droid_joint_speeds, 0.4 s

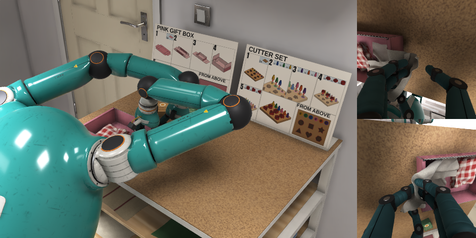R joints 129 76 -78 139 101 -73 6, 371 -105 98, 12 19 -97, 6 98 20, 0, tips 0 -8 146, 12 4 147, -12 3 148. L joints 145 4 -99 52 -56 95 -20, 446 -155 83, -9 25 -96, -5 -97 -24, 36, tips 0 27 145, 12 -26 147, -12 -26 146. Torso joints 345. Base. Camera -532 -822 897, 71 46 -53, 54 -84 0

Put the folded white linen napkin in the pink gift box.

[0.00, 0.00, 0.00, 0.00, 0.00, 0.00, 0.00, 1.00, 0.000, 0.000, 0.000, 0.000, 0.000, 0.000, 0.000, 0.000, 0.000, -0.01, -0.10, 0.04, -0.19, 0.00, 0.00, -0.05, 0.61, 0.000, 0.012, 0.000, 0.000, -0.012, 0.000, 0.000, -0.012, 0.000, 0.000, 0.000, 0.000, 0.000]
